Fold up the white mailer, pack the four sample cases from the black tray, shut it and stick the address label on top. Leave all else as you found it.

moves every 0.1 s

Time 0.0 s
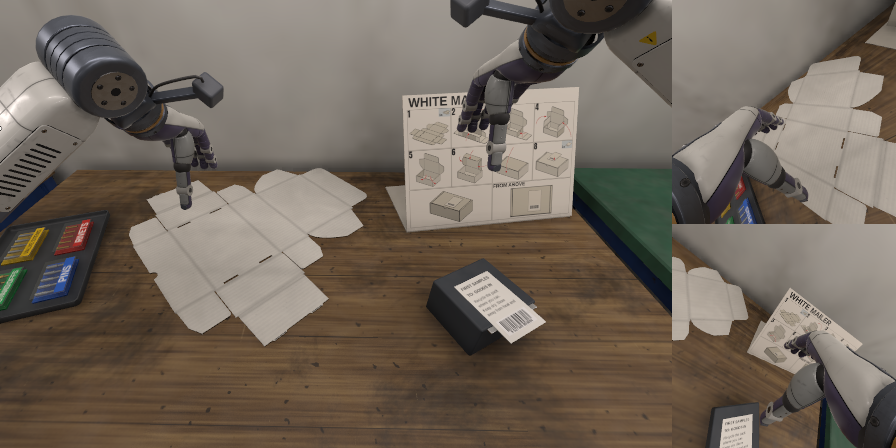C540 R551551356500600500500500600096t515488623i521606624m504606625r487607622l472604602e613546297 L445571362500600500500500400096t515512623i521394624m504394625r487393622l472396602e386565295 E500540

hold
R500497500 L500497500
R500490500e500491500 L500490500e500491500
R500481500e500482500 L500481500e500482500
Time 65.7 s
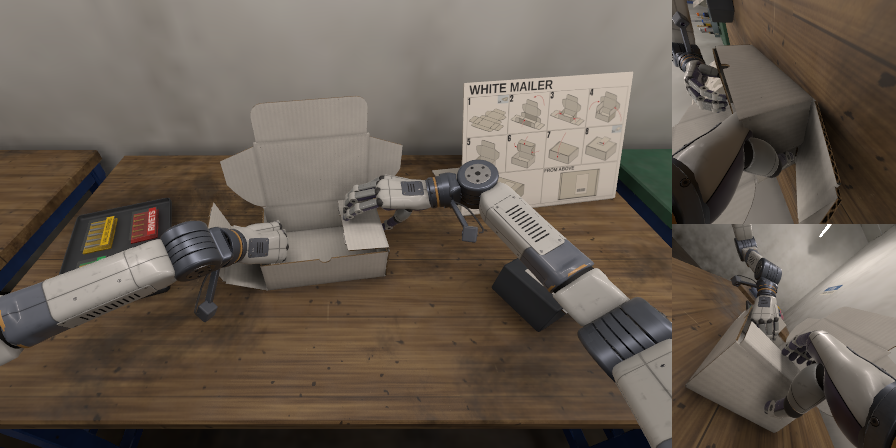C545 R515618370441579517419443487075t514500624i521591625m504590625r487591622l473589609e596600296 L464631364484564575402485492000t513462624i521449626m502451623r488454621l473451609e382590281 E500545

R499503501501501499500t501503501m500495500r500495500l499497500
R498504501504503496500t501502500l499497500
R498505500505504494500t501501500m500495500r500495500l499498500
R498506500506504493500m500495500r500495500l499502499
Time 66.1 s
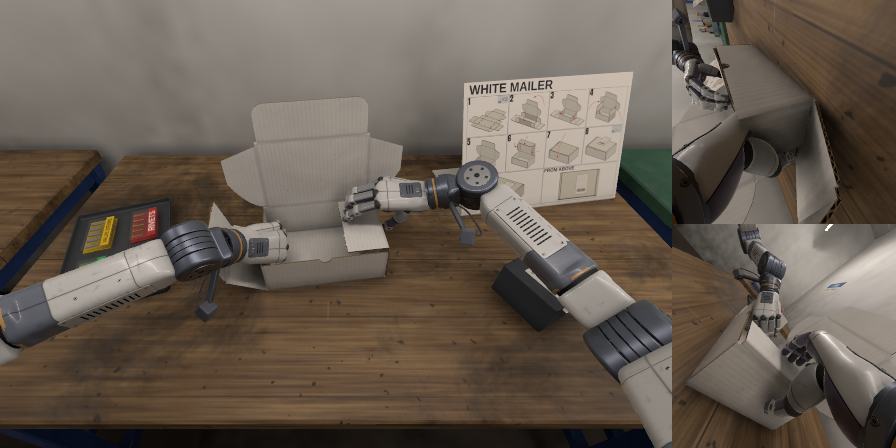C545 R515619370446581522416447487072t515501624i521591625m504586625r487586622l473583611e598600295 L464631364484564575402485492000t513462624i521449626m502451623r488454621l473451609e382590281 E500545

R499506500506504492500t500502500i500499500m501500500l499502498
R499506500506504492500t501509501i500495500m500499500
R499505501506503493500
R500505502506503493500t500509501m500497500r500498500l500500499
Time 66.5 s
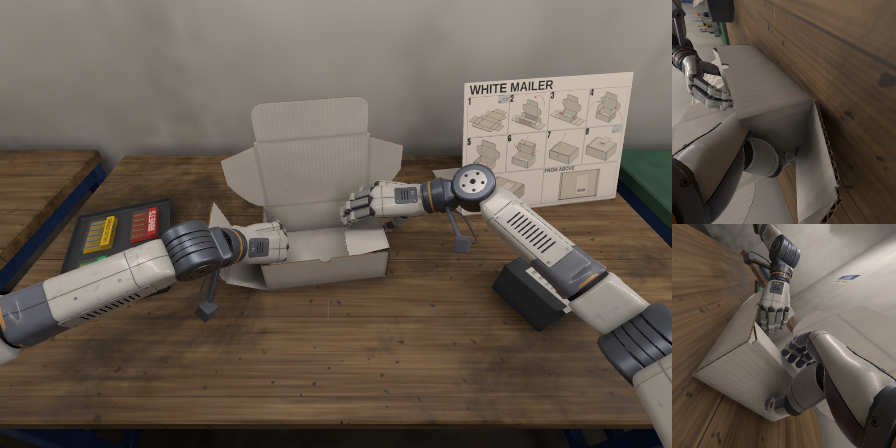C545 R516621370456584532410458487066t515505625i521589625m504584625r487583622l472584609e601599293 L464631364484564575402485492000t513462624i521449626m502451623r488454621l473451609e382590281 E500545

R500505502507502493500i500495500l500499500
R499505502507502494500t500505500r500498500l500498500
R499505503507502494500i500495500
R499506503507503493500t499504499i500495500m500498499r500498500l500498500
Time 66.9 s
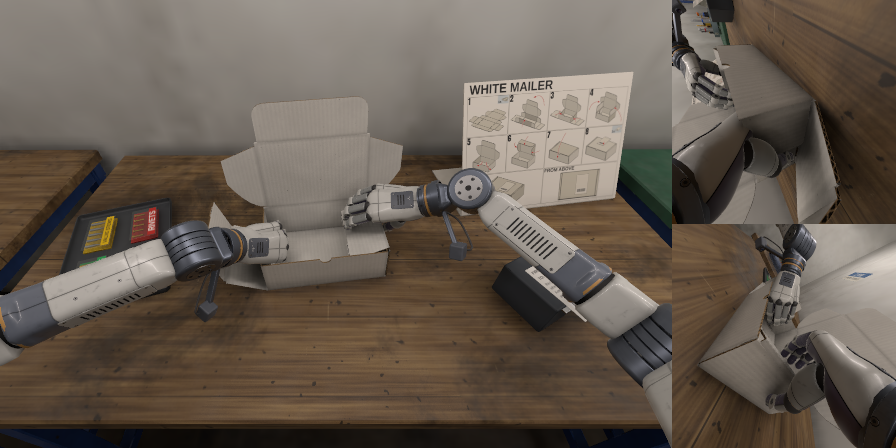C545 R516622370464584541407466487060t516509625i521587625m504582625r487581622l472583609e603598292 L464631364484564575402485492000t513462624i521449626m502451623r488454621l473451609e382590281 E500545

R499505503507502494500t499504499i500495500m500497499r500497500l500498500
R499504503507502494500t499505499i500495500m500496500r500496500l500497500
R500505504508502494500t500505499i500494500m500496500r500496500l500496500e505495499
R500504504508502494500t500505500i500494500m500496500r500496500l500496500
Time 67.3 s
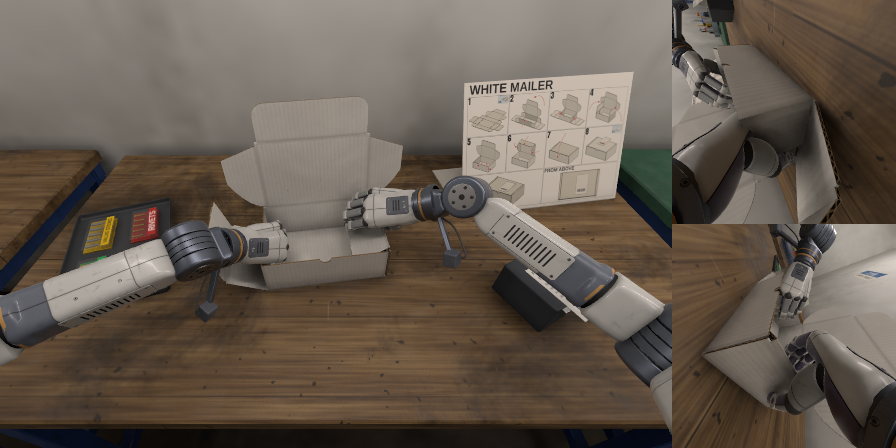C545 R517623371473581552404477487052t515513624i521582625m504578625r487577622l472579609e605597292 L464631364484564575402485492000t513462624i521449626m502451623r488454621l473451609e382590281 E500545

R500505504508501495500t500505500i500494500m500496500r500496500l500496500
R499505503508501495500t499506500l500497500
R500505503507501494500t499508500i500495500m500497500r500497500l500497500
R500505504507501494500t500509499i500494500m500496500r500497500l500497500
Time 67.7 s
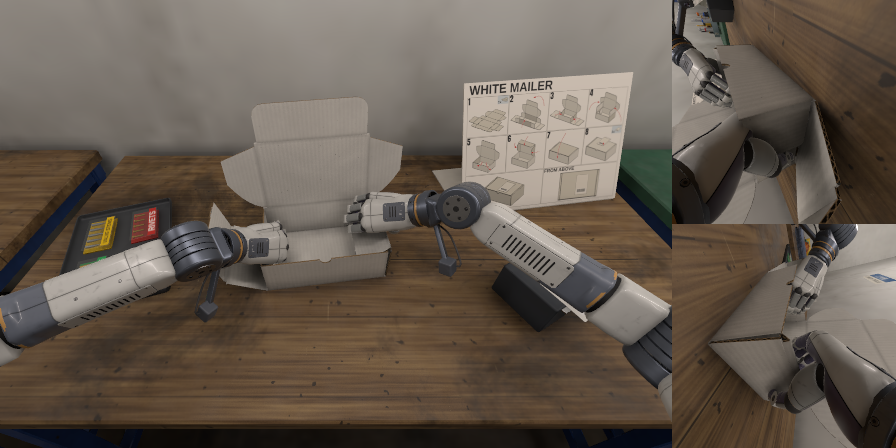C545 R517625372480577561402486486044t515517624i521578625m504574625r487573622l472575609e606596291 L464631364484564575402485492000t513462624i521449626m502451623r488454621l473451609e382590281 E500545

R500504505507501495500t500509499i499493500m500496500r500497500l500497500
R500505505507501495500t500510499i499492499m500495500r500497500l500496500
R500505505507500495500t500510499i499491499m500495500r500496500l500496500
R500505505507500495500t500511498i500491498m500495499r500496500l500496500
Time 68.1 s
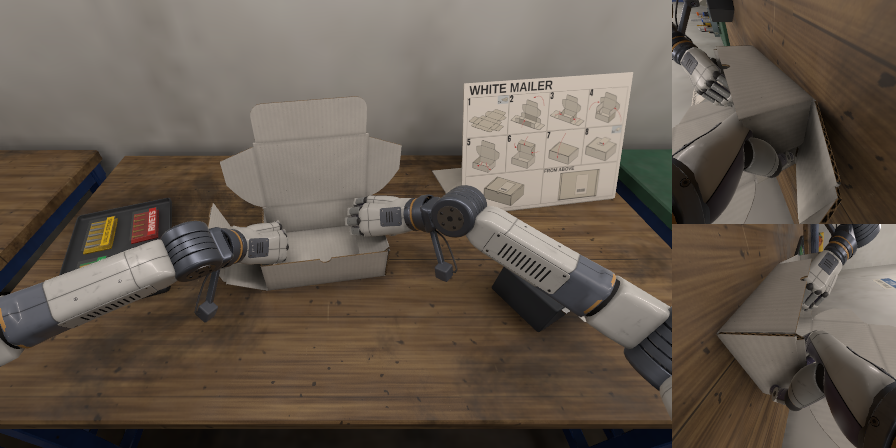C545 R518626374486571569401494486031t515524624i521572625m504568625r487569622l472571609e606597291 L464631364484564575402485491000t513462624i521449626m502452623r488454621l473451609e382590281 E500545

R500504505506500495500t500512497i500491498m500495499r500496500l500496500
R501505504505500493500t500512497i500491498m500495499r500496500l500496500
R502505504504500491500t500512497i500490498
R502506504504500490500t500512497i500489498m500495499r500498500
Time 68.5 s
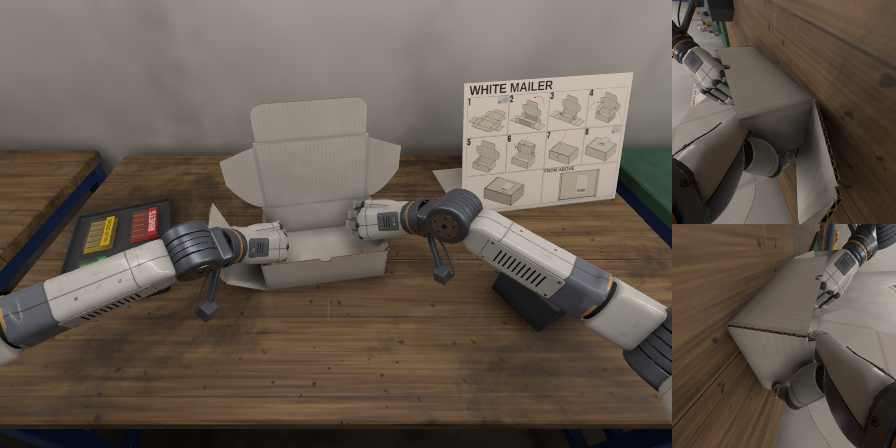C545 R519627375493567574401505486023t516529623i521569625m504564624r487564622l472566609e606597291 L464631364483564575402485491000t514462624i521449626m502452623r488454620l473451609e382590281 E500545

R502506505503500490500t500512497i500488498m500495499r500498500l501498500
R502506504502500491500t500513497i499488498m500494499
R502505504501501492500t500514496i499487497m500494498r500498500l500498500
R502506504501501492500t501514496i499487496m500493498r500498500l500498500
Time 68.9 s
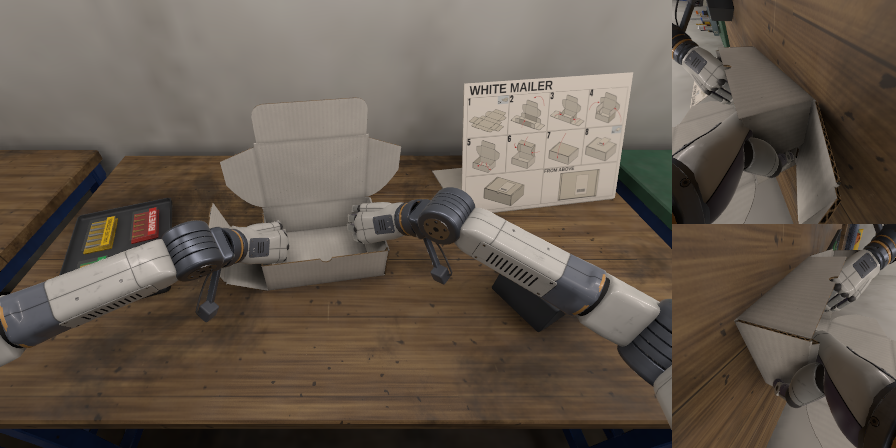C545 R520628375500564577402517486016t515533622i521566625m504562624r487562622l473564609e605596293 L464631364483564575402484491000t514462624i521449626m502452623r488454620l473451609e383591281 E500545

R502508504500500496500t502515495i500486496m501492497r500497500l500497500
R502510504499500502500t502515495i500486496
R502513503498501507500t502517494i500486496
R502515503498501509500t503518494i499487496m500493498r500499500l500499500
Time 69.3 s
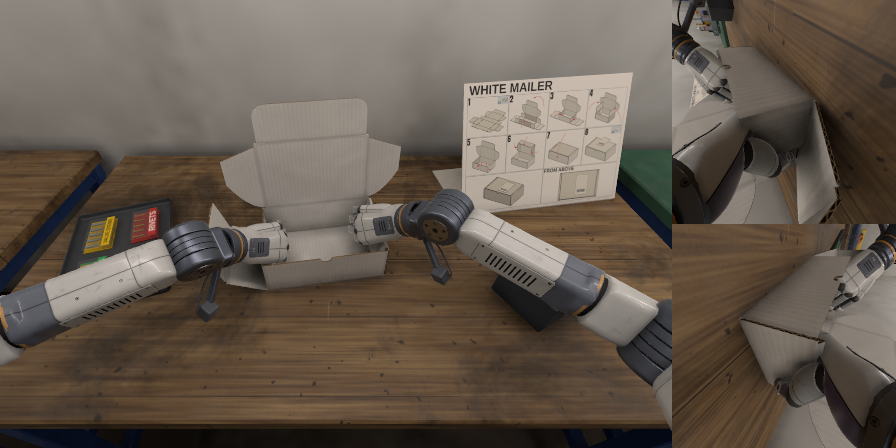C545 R520629376500564577402517486011t514535622i521562624m505559623r487559622l473561609e605597292 L464631364483564575402484491000t514462624i521449626m502452623r488454620l473451609e383591281 E500545

R502515503498501507500t504520493m500493498r500499500l500499500
R503515503499500503500t505523491i499489497m500494499r500498500l500498500
Rt505525490i500489496
Rt506526489i500488496m500493498r500498500l500498500
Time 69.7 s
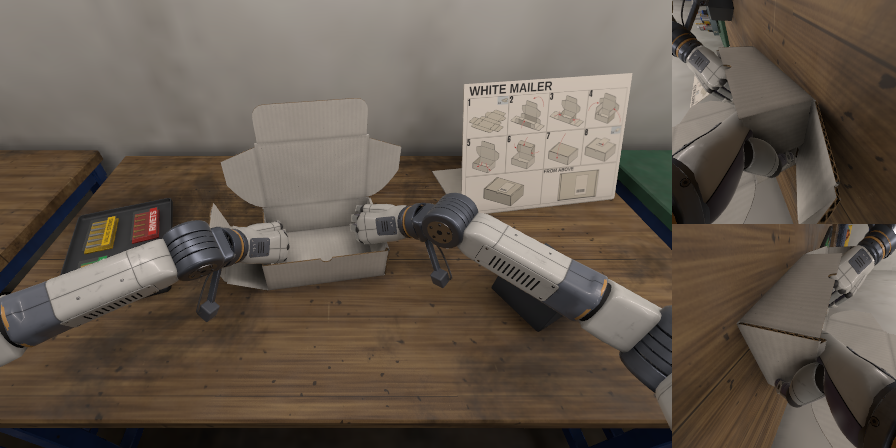C545 R520629376497565576401509488008t512535622i521559624m504557624r487558622l472559609e606598291 L464631365483565574402484491000t514462624i521449626m502452623r488454620l473451609e383591282 E500545

Rt506527489i499488496m500493498r500498500
Rt506527488m500493497
Rt507528488i499488495l500499500
R501511503501497498500t507529487i500487495m501492497
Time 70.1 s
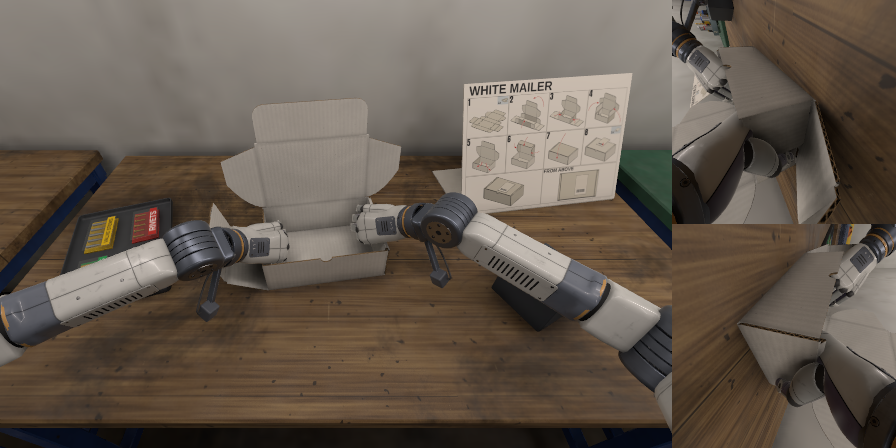C545 R520630376498566575401510489006t512536622i520557624m504556624r487556622l472558609e605598292 L464631365483564574402484491000t514462624i521449626m502452623r488454620l473451609e383591282 E500545

R500508503501497494500t507530486
R500505503502497492500i500486494
R499502503502497492500t507530485i499485493m500491496
R499503502501498498500
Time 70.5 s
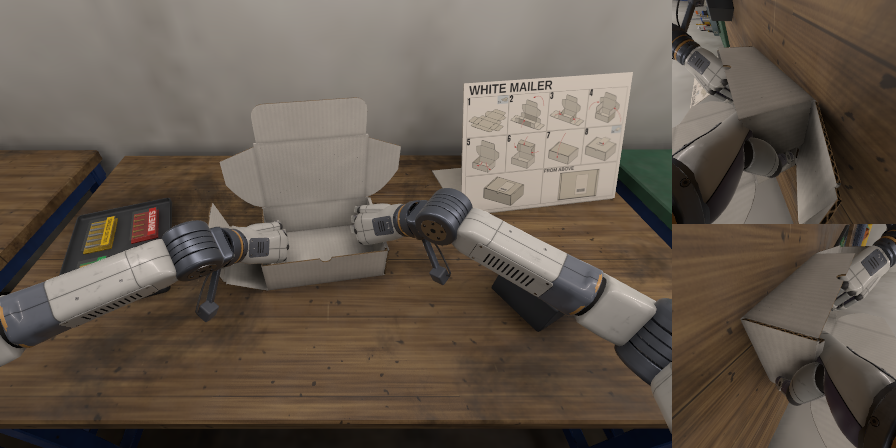C545 R520629376503564577403520487004t513538622i521558624m504556624r487556622l472557609e604596293 L464631364483564575402484491000t514462624i521449626m502452623r488454620l473451609e382590281 E500545

R499507502499499505500t506530484i499483492
R500511502499500509500t506533482i499480491m501488495r500499500l500499500
R500513502499500509500t507534482i499481492r500497500l500498500
R501514502499499506500
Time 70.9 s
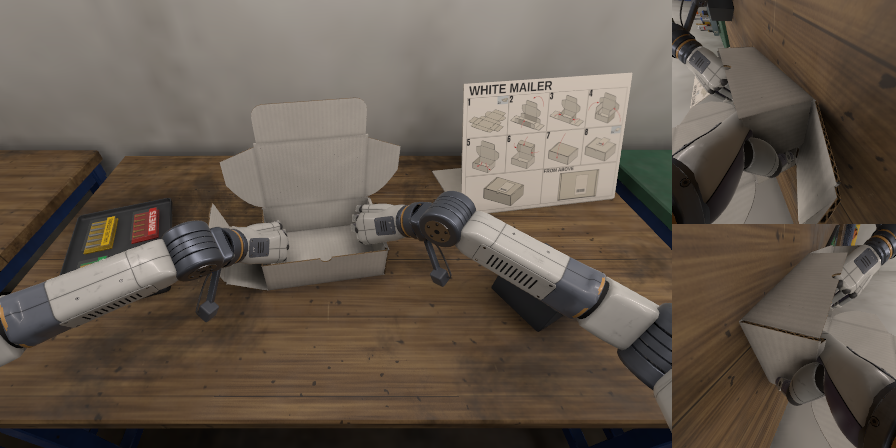C545 R520630376499565576401512488003t512537622i518556623m504555624r487555622l472557609e605597292 L464631365483564575402484491000t514462624i521449626m502452623r488454620l473451609e383591282 E500545

Rt508535481r501494497
Rr501493497
hold
hold
R502518502500497504500t508533484i500485494m500490496r501494498
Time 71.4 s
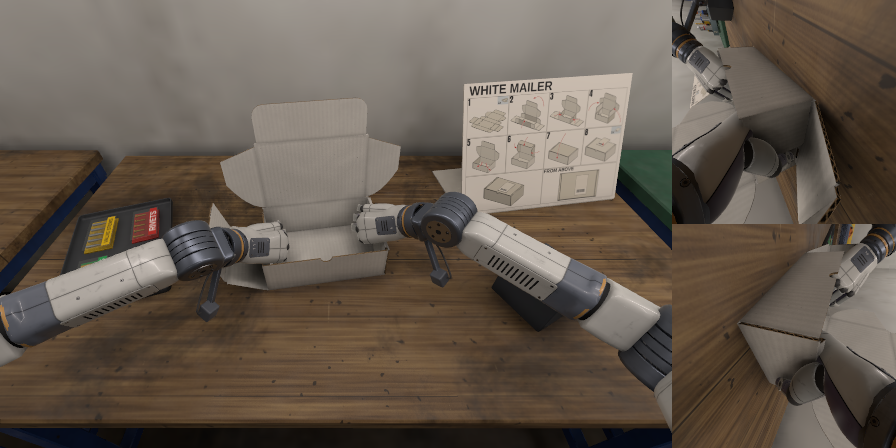C545 R520629376498565576401510489003t512537622i520555623m504555624r487554622l472556609e605598292 L464631365483564574402484491000t514462624i521449626m502452623r488454620l473451609e383591282 E500545

R503521503500497505500t506526489i500489496m500493497r501495498
R503525503500498504500t505519493i500494498m500495498r501496498
R503529503t505515495i499497498m501497498r500497499
R504530503t505512496i500498499m501497499
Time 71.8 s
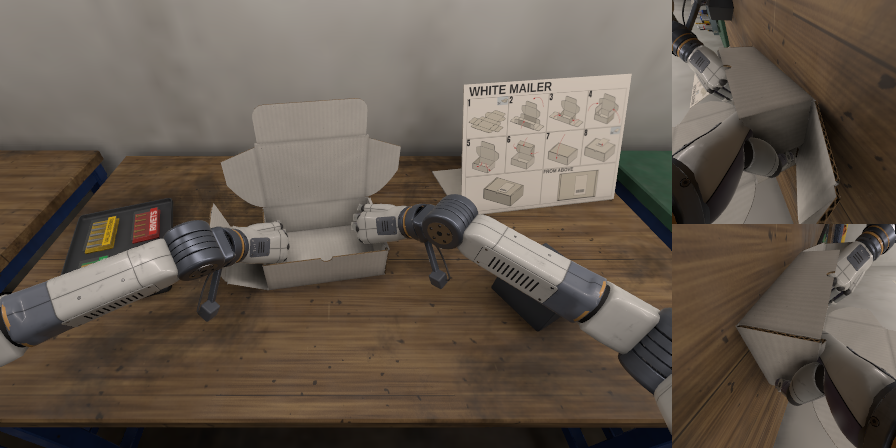C545 R520630377496566575401506490004t511535623i521554623m504554624r488554622l472556609e605598292 L464631365483564574402484491000t514462624i521449626m502451623r488454621l473451609e383591282 E500545

R500504504499500500500t505511498i500499500m501498500r500498499 L500503504499500500500
Rt505511497
Rm500497499r501497499
Rt503511497
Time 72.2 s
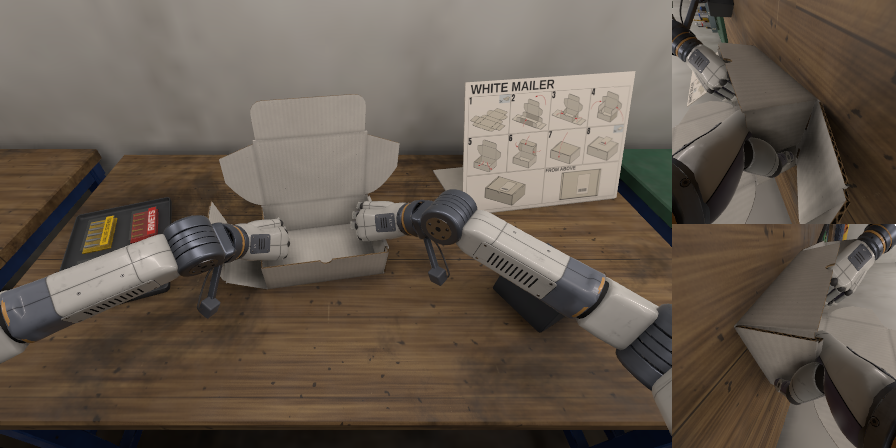C545 R520629376497568574401507490005t513535623i521556624m504555625r487555622l472556609e605598291 L464631364482566573402484490000t514462624i521449626m502452623r488454620l473451609e383590281 E500545

hold
Rt502510497i500499499 L500505500
Rt502509497
Rt502508498m500498499r500498499
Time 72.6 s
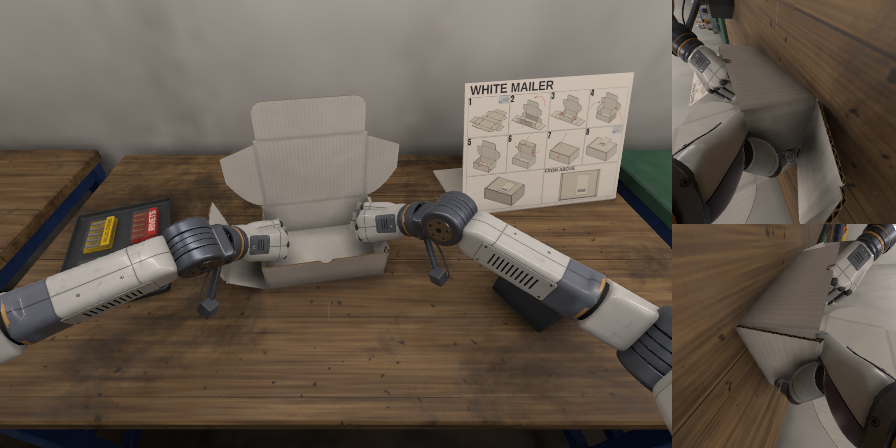C545 R520630376497567574401507490006t513535624i521556624m504555625r487555622l472556609e605598291 L465631365483565574402484490000t514462624i521449626m502452623r488454621l473451609e383590281 E500545

Rt503518494i500494498m500495498r500496498 L500504500t503479492i499513495m502504498r500501499
Rt505531486i499487495m501491496r501495498 L500503500t499500500i500501500m500501500r500501500
Rt506538479i499484492m501489494r501494497 L499502500t500502500i500498500m499498500r500498500l500498500
L498501500t500504500i500493501m499496500r500495500l499496500
Rt506538479i499483492m500487494l500498500 L498499501497500500500t501508499i500488499m499490500r499482502l499486501
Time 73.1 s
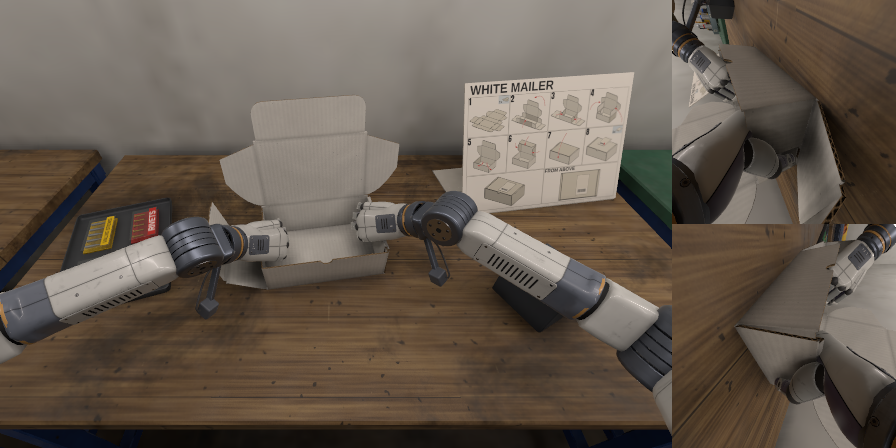C545 R520630376497567574401507490003t513536623i522554623m505555625r488554622l472556609e605598291 L464631364482565574402484491002t514466624i521448626m502450624r488452620l472449609e383590281 E500545

L497496501490499498500t501514500i500479498m499486501r499482501l499483501
L496494501484499497500t501514500i500484499m501489501r500488501l500487500
L496495499482499496500t501505500i500492499m501490501r500495499l501493499
L498496495481499496500t500498500i500501500m502494501r501495500l501495499
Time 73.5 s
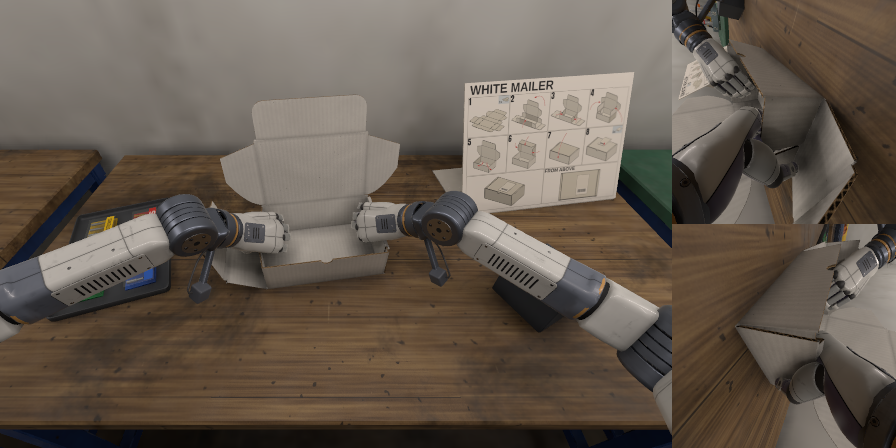C545 R520630376497567574401507490003t512536623i519554623m503554625r487554622l472554609e605598291 L463629364484578560401486492032t515479624i521429626m502436625r487436622l472433610e383585284 E500545

L500496491481499496500
L501497489481499496500
L501498487480498497500r500499500l500499500
L502500486480498497500m501500500
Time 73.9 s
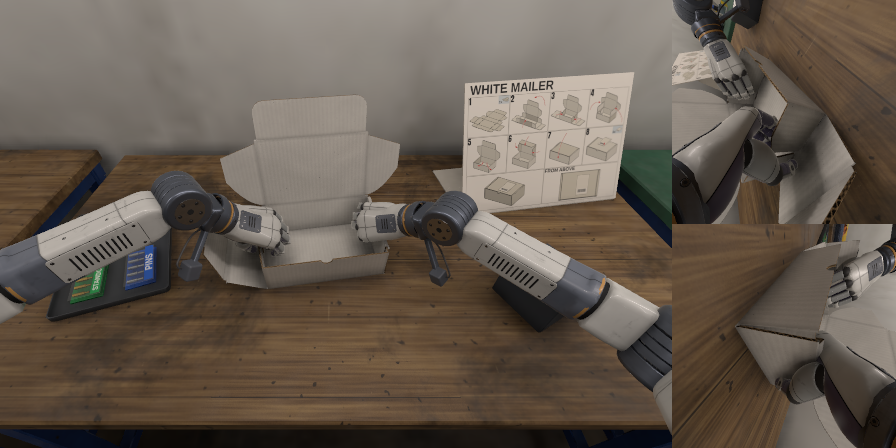C545 R520630376497567574401507490003t512536623i519554623m503554625r487554622l472554609e605598291 L463628359488591540401490494028t515475624i521432625m503432625r488431622l472430609e384582288 E500545

L502500486481499496500
Rt506538479r501495498 L501501488483499497500
L501501491485499497500
L502501494490499498500
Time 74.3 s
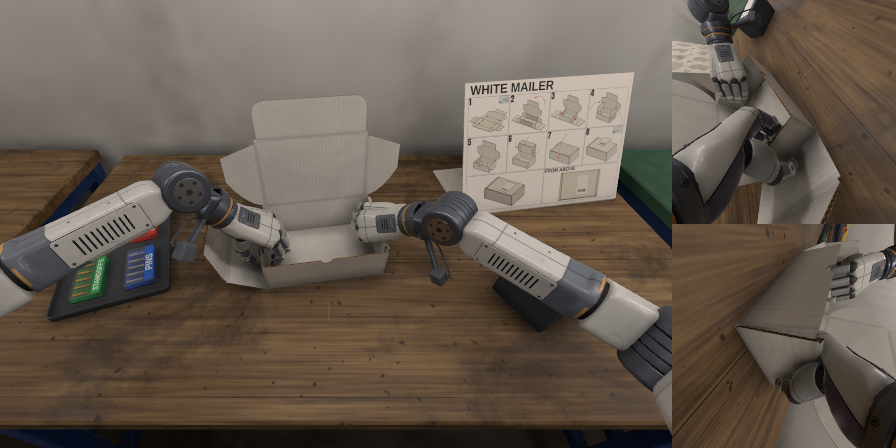C545 R520630376497567574401507490003t512536623i519554623m503554625r488554622l472554609e605598291 L464628352492599513400493494028t515475624i521432625m504432625r488431621l472429609e386582290 E500545

L501502498495500499500
hold
hold
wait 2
L500500500t500496500i500504500m500505500r500505500l500505500
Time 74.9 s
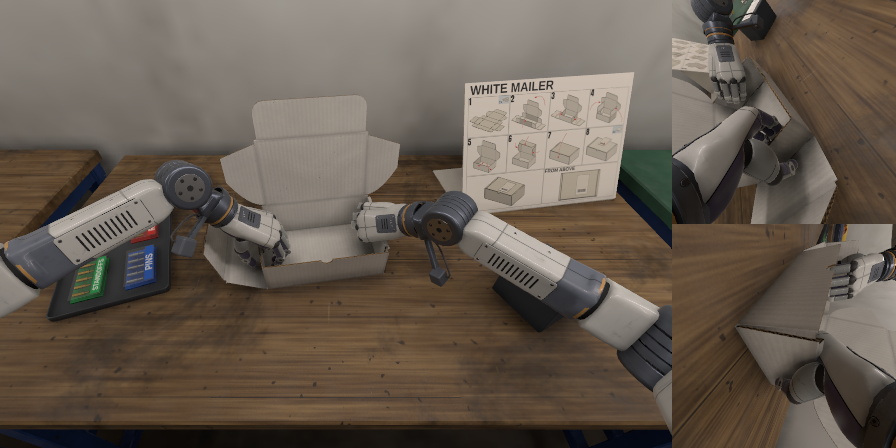C545 R520630376497567574401507490003t512536623i519554623m503554625r488554622l472554609e605598291 L464629351493599509400494494028t515475624i521432625m504432625r488431621l472429609e387582291 E500545

hold
Rt505538479m502487493r500496499 Lt500496500i500504500m500505500r500505500l500505500
Lt500496500i500504500m500505500r500505500l500505500
L500501501i500504500m500505500r500505500l500505500
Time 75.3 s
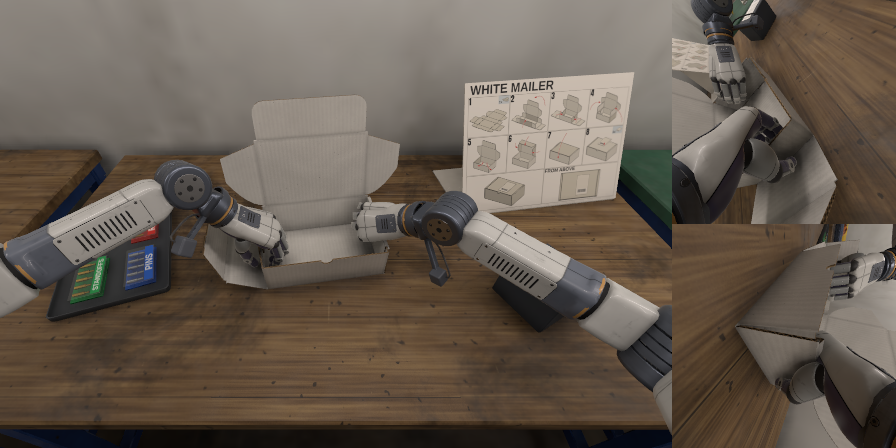C545 R520630376497567574401507490003t512536623i519554623m505554625r487555622l472554609e605598291 L464629351493599509400494494018t515470624i521437625m504438625r488437622l472435609e387582290 E500545

Lt500497500i500504500m500505500r500505500l500505500
Rr501495498 Lt500496500i500504500m500505500r500505500l500505500
Li500504500m500505500r500505500l500505500
Lt500496500i500504500m500505500r500505500l500505500
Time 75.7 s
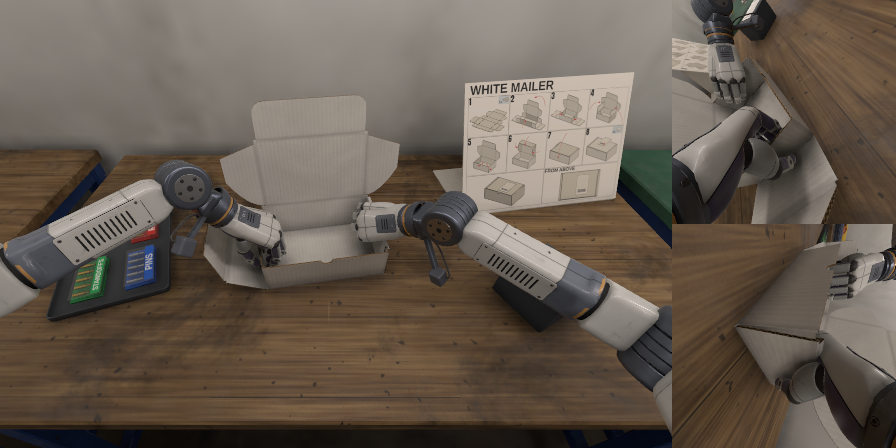C545 R520630376497567574401507490003t512536623i519554623m506554625r487555622l472554609e605598291 L464629351493599509400494494009t515466624i521442625m504444626r488444622l472442609e387582290 E500545

Lt500496500i500504500m500505500r500505500l500505500
Lt500496500i500505500m500504500r500504500
Lt500496500i500505500
Lt500499500i500501500r500504500l500503500
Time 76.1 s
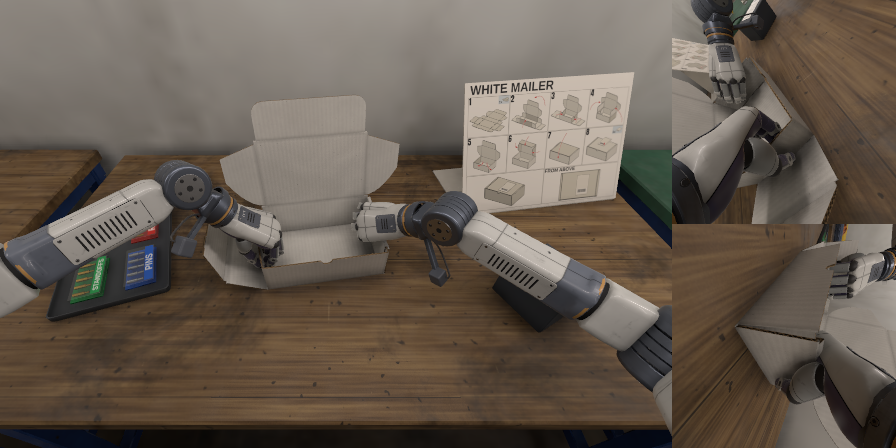C545 R520630376497567574401507490003t512536623i519554623m506554625r487555622l472554609e605598291 L464629351493599509400494494001t515463625i521445626m504449626r488449622l472447609e387582290 E500545

Rl501498499 Lt501485494i499507496m500504497l500504500
Lt504470485i498515492m500508495
Lt505462478i498521489m501511494
Lm501511494
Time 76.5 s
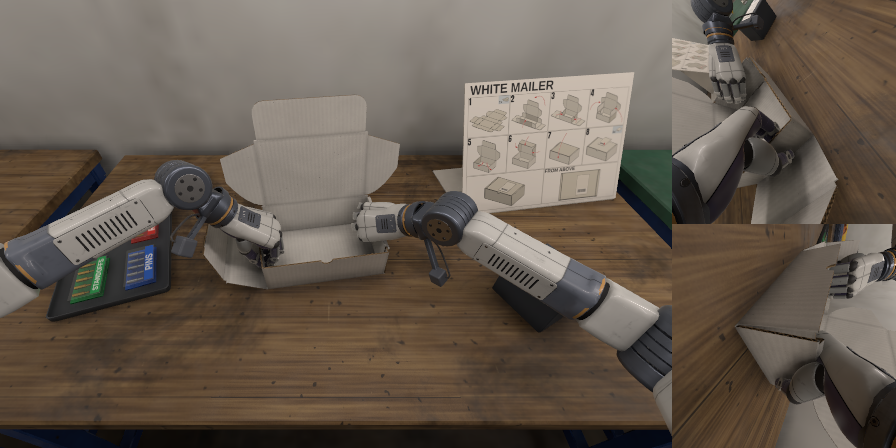C545 R520630376497567574401507490003t512536623i519554623m506554625r487554622l472553609e605598291 L464629351493599509400494494000t516459623i519446625m504449625r488451622l472450609e387582290 E500545

L501501500t505465480i500521490m501512494r501506497
L501502500499499500500t504466480m499512493
L502505501498499500500
L502508502496500500500
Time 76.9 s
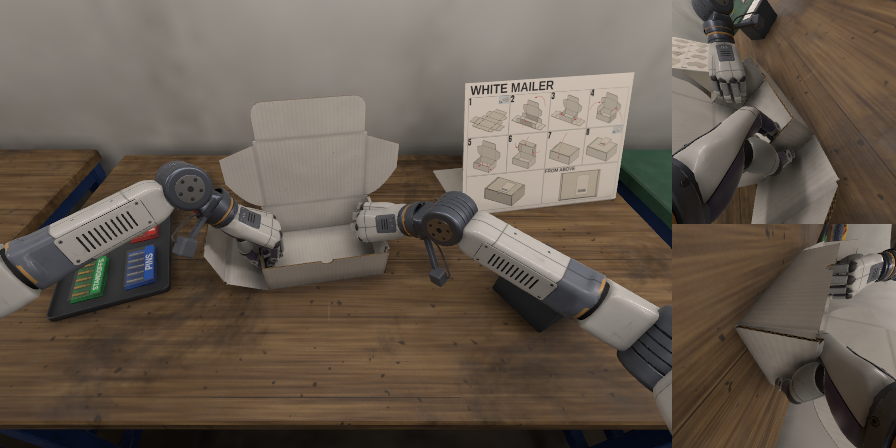C545 R520630376497567574401507490003t512536623i519554623m506554625r487555622l472553609e605598291 L465629351494599508400494494000t517460623i521447625m507449625r488453621l472451609e387583291 E500545

L502510503495500500500
R501504501 L501513504495499500500
L500515504495499500500
L500514503496500500500
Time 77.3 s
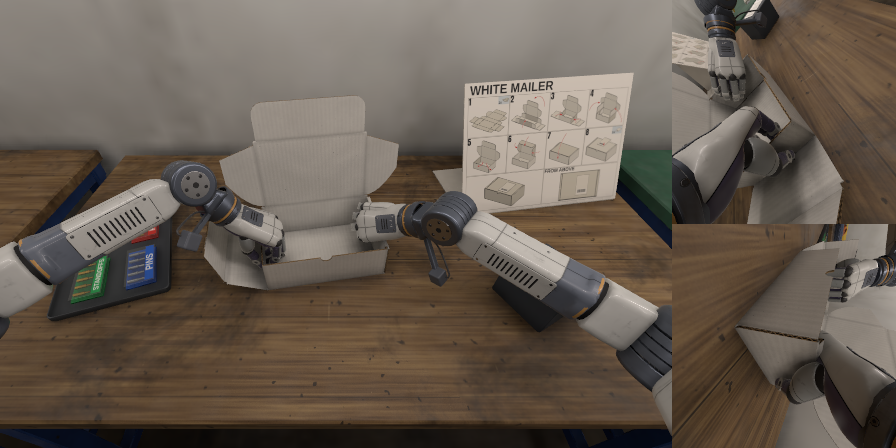C545 R520630376497567574401507490003t512536623i519554623m506554625r487555622l472553609e605598291 L465631352495600502400495494000t517460623i521448624m507450624r488453621l472451609e390584293 E500545

Rt504538479m499486492l500499500 L500512501
Lt504464479m498510495
hold
hold
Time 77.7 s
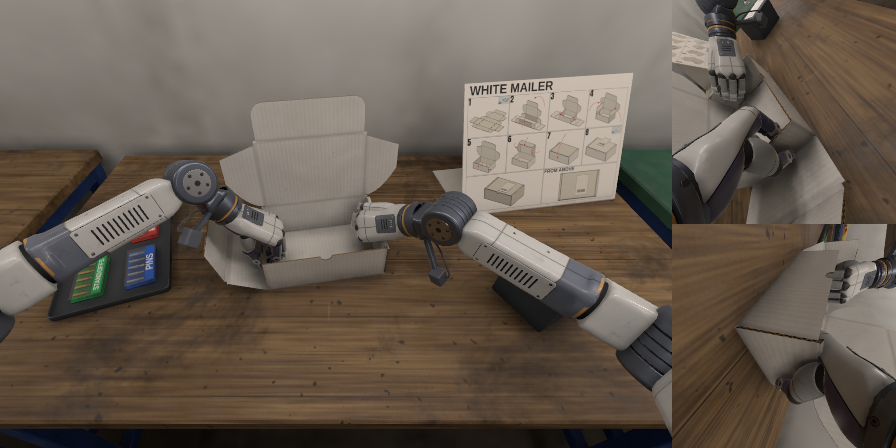C545 R520630376497567574401507490003t511536623i519554623m502554625r487555622l472554609e605598291 L465631353495600501400495494000t517460623i521448624m508450625r488453621l472451609e390584293 E500545

R501509501503496502500
R502514501505494503500
R502515501504495503500
Rt509540478m502490495r501494497l501499500
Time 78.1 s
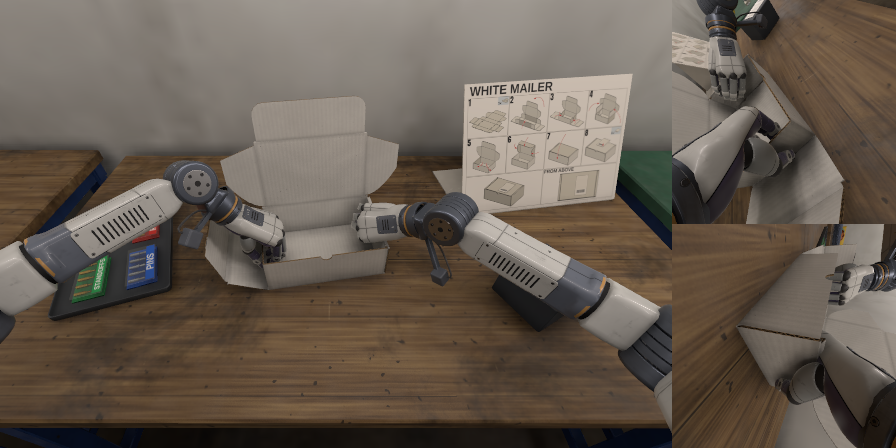C545 R520630377495567574401506487003t511535623i519553623m502553624r487553622l472553609e606598292 L465631353495600501400495494000t517460623i521448624m508450625r488453621l472451609e391584294 E500545

hold
hold
R503518501t507533484i501488495m502491496r501496498
R503522501t506526489i501492497m502494497r501497499
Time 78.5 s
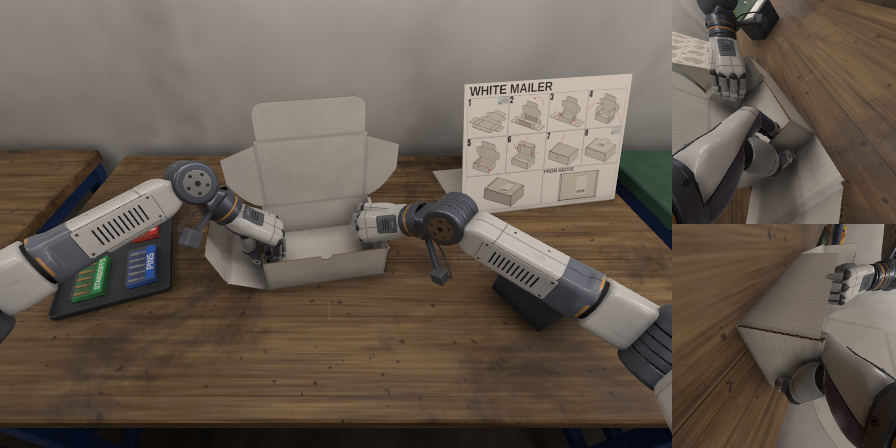C545 R520630377495567574401506487003t512535624i521553623m503553625r488553622l473553609e606598292 L465631353495600501400495494000t517460623i521448624m508450625r488453621l472451609e391584294 E500545

R503525501t505520493i500495498m502495498r500498499
R503528501t504517495i499497499m501496498
Rt504514496i500498500m500497499r500498499
R503529501t504513497i500499500l500501500
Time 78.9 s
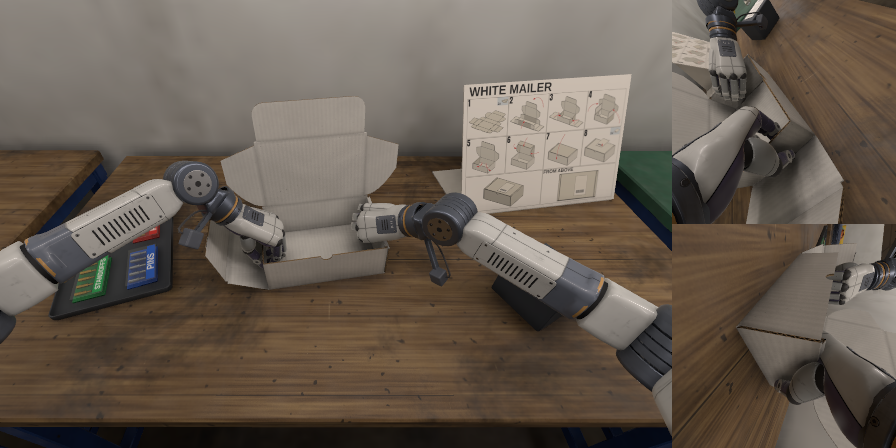C544 R520630378494567574401505488005t512534624i520554624m504554625r487553621l473552609e605598293 L465631354495600501400495494000t517460623i521448624m508450625r487453621l472451609e391584295 E500545

Rt504511497i500500499m500498499
Rt504511497i500501500r500499500
Rt504510497
hold
Rt504510498
R504522502t505519494i500495498m500496498r500498499
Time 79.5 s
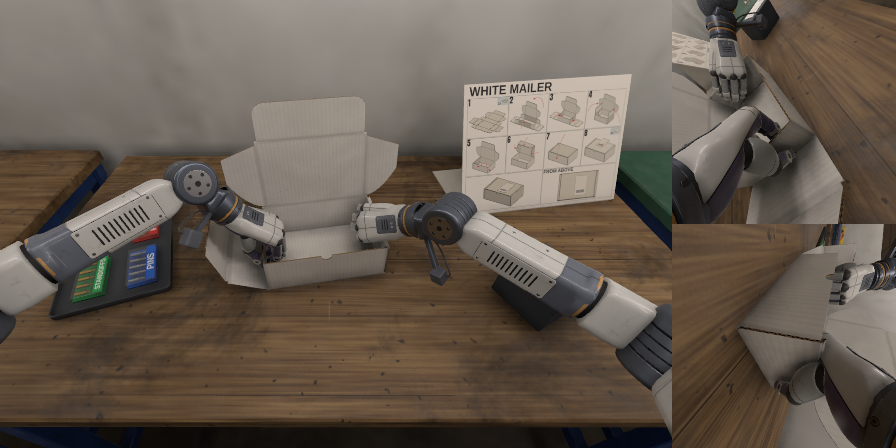C545 R520630377494568574401505487006t511532624i521555624m504553625r487553622l473553609e605598293 L465631354495600501400495494000t517460623i521448624m508450625r487453621l472451609e391584295 E500545

R504513501t507533486i499488495m501493497r501496498l500499500
R504508501t509542478i499483492m501490495r501494498
R503508501r501495498
Rt508541477i500483491m501488494l500498499
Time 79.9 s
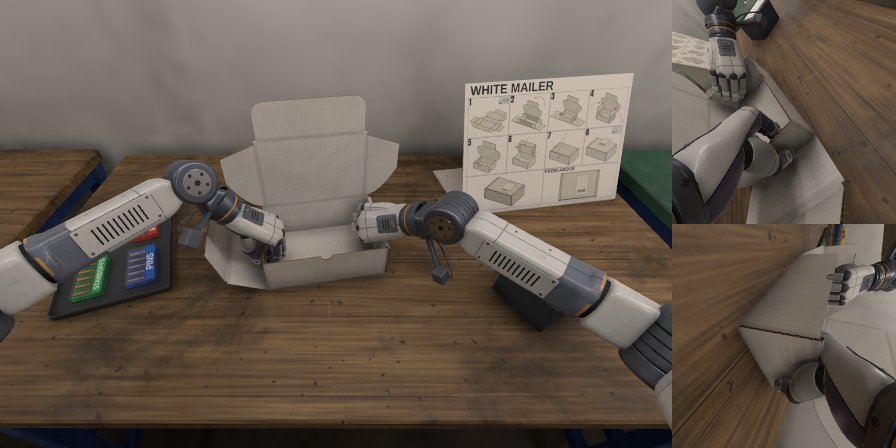C545 R520630377494567574401506487003t512535624i519553623m504553625r488553622l473553609e606597292 L465631353495600501400495494000t517460623i521448624m508450625r488453621l472451609e391584294 E500545

Ri501483492r501494497
Rm500488494
L500511501t503472486i499514493m497509496r501503498
L500508501t501490497i500505498m499503499r500501499
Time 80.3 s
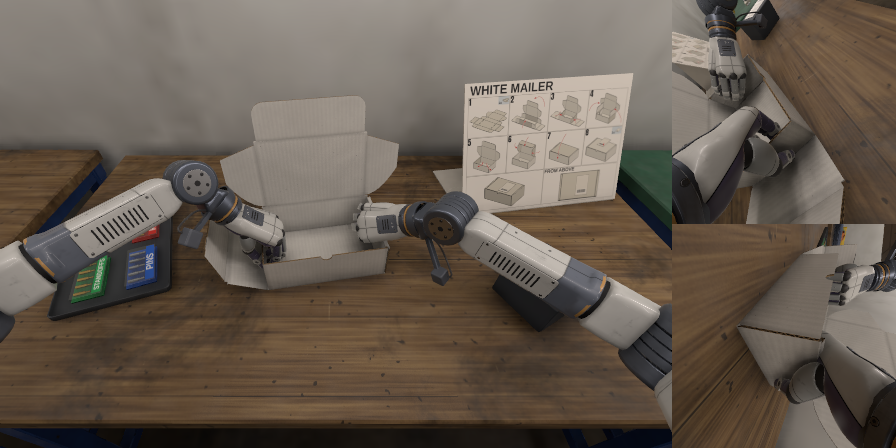C545 R520630377494567574401506487003t513535624i519553624m504553625r488553622l472552609e606597292 L465631353495600501400495494000t517460623i520448624m507450625r488453621l472451609e391584294 E500545

L500504500t500501500i500499500m501499500r500499500l500499500
L499501500t500503500i501497500m503497500r500497500l500496500
L498497501500499500500t500505500i500495500m502495500r500495500l500495500e496494499
L497495504504500501500t499516500i500483500m502480501r499479500l500478500
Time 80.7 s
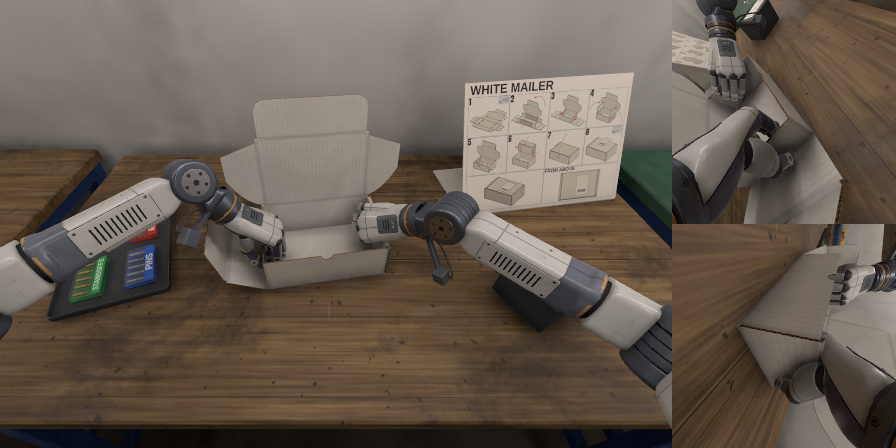C545 R520630376493567574401506486003t513535624i519553624m504553625r488553622l472552608e606597291 L465630352495600500400495494003t517463623i521444625m508446625r487450621l472447609e390583293 E500545

L497495507510500502500t499518501i500481500m499484500r500483500l500481500
L497498510515501502500t498519501i500487501m497490500r501489500l500486500
L497500513517501502500t498513500i500497500m498497499r501493500l501494500
L497501514518502503500t498509500m499499500
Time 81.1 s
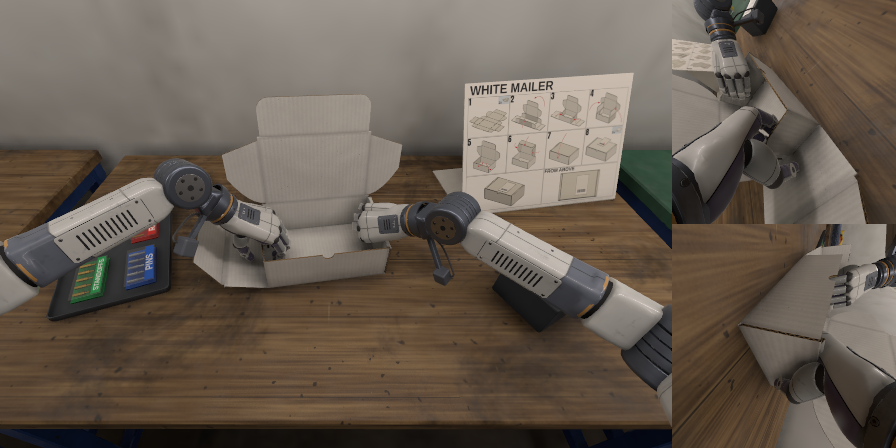C545 R520630376492567574401505485003t513535624i519553624m504553625r488552621l472551608e606597291 L463629356492598518400493494037t515481624i521428625m506431625r488433621l472429609e387582291 E500545

L497501514519502503500t499505500i500502500m498499500
L498502512519502503500t499501500
L499503510519502503500t500499500
Rt506541478i501482491r500495498 L499504508519501503500t500497501
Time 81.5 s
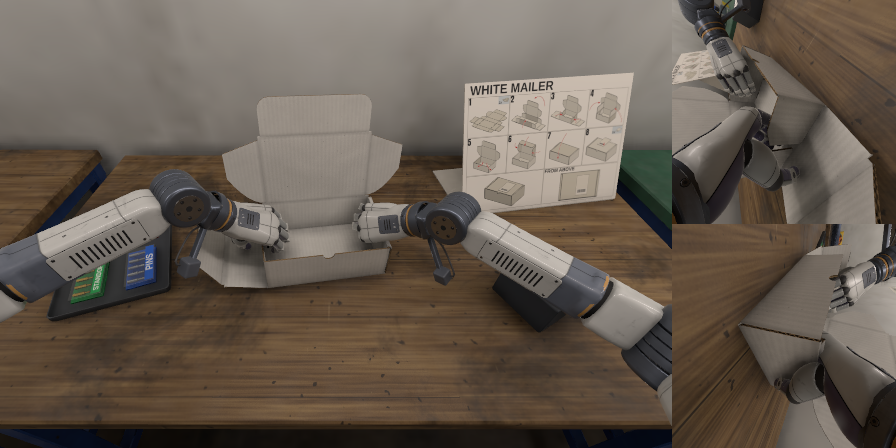C545 R520630376492567574401505485003t513535624i519553624m504553625r488552621l472551608e606597291 L462628362488589544401490494040t514484624i521430625m504430625r488429621l473427610e384583287 E500545

L500504506518501502500t500496501
L500505503517502502500t500495501
L500505501516502502500t501496500
L501504500510501502500t501496500
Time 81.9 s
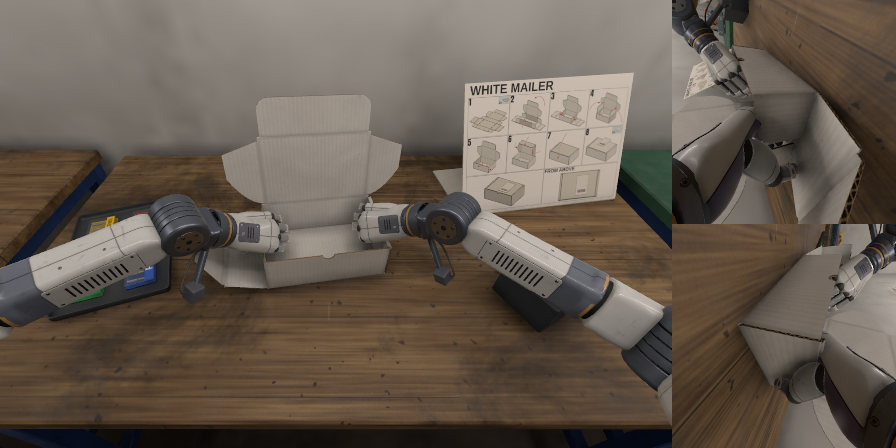C545 R520630376492567574401505485003t513535624i520553624m504553625r487552622l472551608e606597291 L462629364487575565401488493035t514480625i521430625m504430625r488429621l473427610e381586282 E500545

L501502501504500501500t501497500
hold
L501502501
hold
Lt500494500i500504500m500505500r500505500l500504500
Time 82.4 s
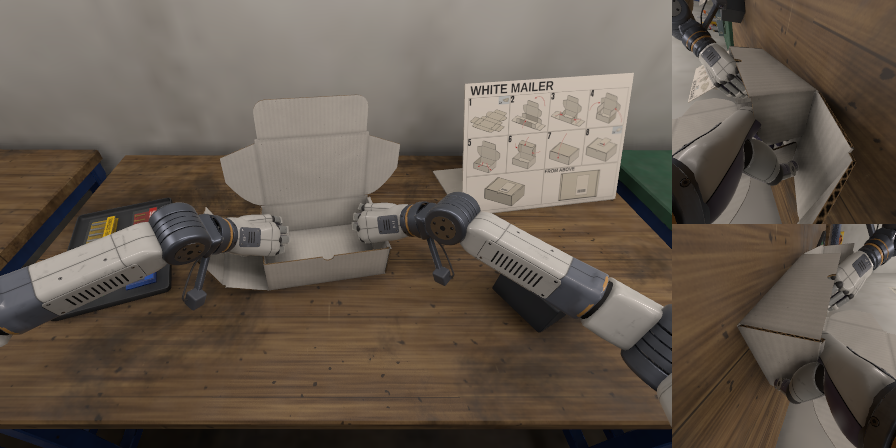C545 R520630376492567574401505485003t513535624i521553624m504553625r487553622l472551608e606597291 L462629364486573567401488493032t515477625i521430625m504430625r488429621l473427610e381586281 E500545

hold
Li500505500m500505500
Lt500495500i500505500m500505500r500505500l500505500
Lt500495500i500505500m500505500l500505500
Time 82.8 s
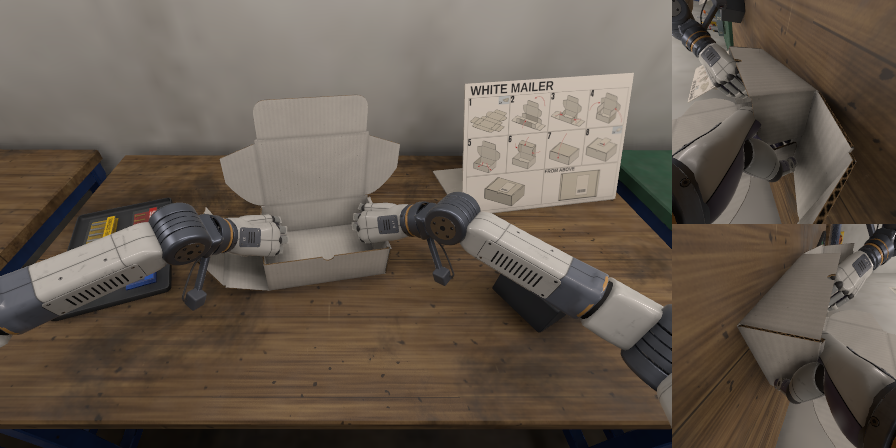C545 R520630376492567574401505485003t513535624i521553624m504553625r487553622l472551608e606597291 L462629364486573567401488493022t515471625i521434625m504435625r488434621l473431610e381586281 E500545

Li500505500m500505500r500505500l500506500
Lt500495500i500505500m500505500r500505500l500506500
Lt500495500i500505500m500505500r500505500l500506500
Lt500495500i500505500m500505500r500505500l500506500
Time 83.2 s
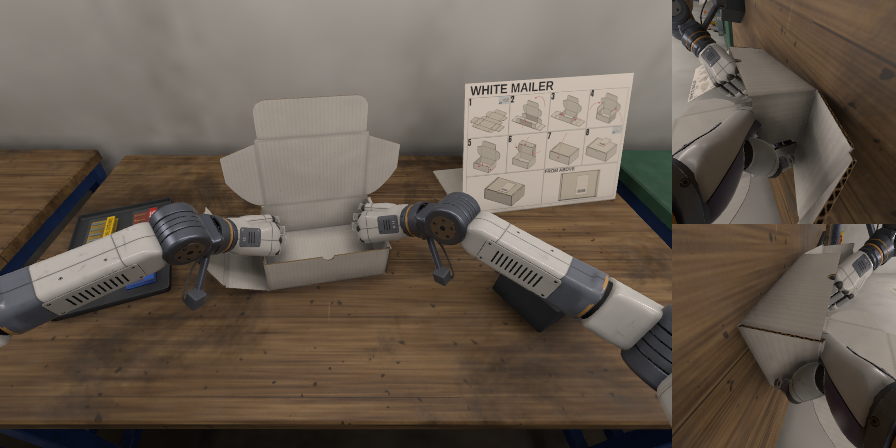C545 R520630376492567574401505485003t513535624i521553624m504553625r487553622l472551608e606597291 L462629364486573567401488493008t515465625i521441625m504442625r488441622l473439610e381586281 E500545

Lt500495500i500505500m500505500r500505500l500506499
Rt505540478i499483491r502494497 Lt500495500i500505500m500505500r500505500l500506499
Lt500495500i500506500m500505500r500505500
Lt501485494i499508497m500504498r500506500l500504500
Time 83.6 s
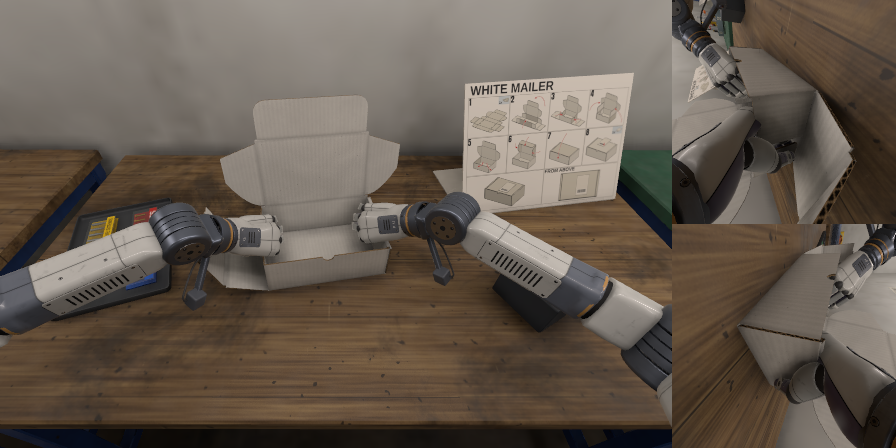C545 R520630376492567574401505485003t513535624i521553624m504553625r488553622l472551608e606597291 L462629364486573567401488493000t515461625i521446626m504447626r488447622l472446609e381586281 E500545

Lt503470484i499515492m500507495
Lt506459474i498520488m501510493
Lt506461477i498521489r501506497
L501502501t505462478i497523489m501511494r501508496l500501500
